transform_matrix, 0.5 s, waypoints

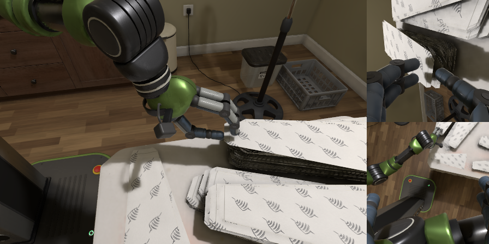R 217 -247 1389, 33 20 -92, 31 -95 -9, 126, tips 0 -75 146, 12 74 147, -12 74 147. L 575 -174 819, 79 -26 -56, -53 18 -83, 21, tips 0 19 145, 12 -19 146, -12 -19 147. Camera 463 -401 1115, 11 66 -75, 99 -17 -1
right matrix: 0.889 0.314 0.334 0.217 0.261 -0.946 0.195 -0.247 0.377 -0.087 -0.922 1.389; gripper: 0.126; thumb: 0.000 -0.075 0.146; index: 0.012 0.074 0.147; middle: -0.012 0.074 0.147
left matrix: -0.315 -0.532 0.786 0.575 -0.949 0.176 -0.261 -0.174 0.000 -0.828 -0.561 0.819; gripper: 0.021; thumb: 0.000 0.019 0.145; index: 0.012 -0.019 0.146; middle: -0.012 -0.019 0.147

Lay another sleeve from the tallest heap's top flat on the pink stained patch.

right matrix: 0.889 0.314 0.335 0.217 0.261 -0.946 0.194 -0.247 0.377 -0.085 -0.922 1.389
left matrix: -0.316 -0.532 0.785 0.592 -0.949 0.175 -0.263 -0.179 0.002 -0.828 -0.560 0.819; gripper: 0.020; thumb: 0.000 0.019 0.146; index: 0.012 -0.018 0.146; middle: -0.012 -0.018 0.147
